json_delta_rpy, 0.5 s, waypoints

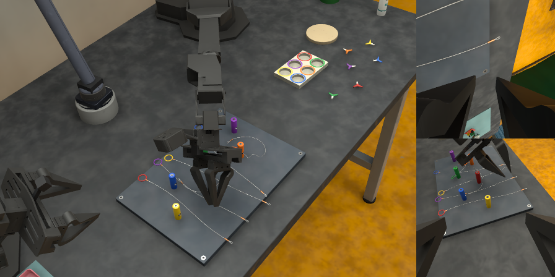R 306 -329 193, 30 76 -58, 91 -40 -6, 66. L 435 -150 70, 32 -59 -74, 82 -21 53, 17. Camera 759 -598 819, -40 56 -72, 85 52 -7

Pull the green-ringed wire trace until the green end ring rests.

{"right": {"rotation": {"roll": 0.0, "pitch": -0.1, "yaw": -0.1}}, "left": {"position": {"x": 4.6, "y": 16.7, "z": 6.2}, "rotation": {"roll": 9.2, "pitch": -5.4, "yaw": -10.5}, "grip": 0.30}}
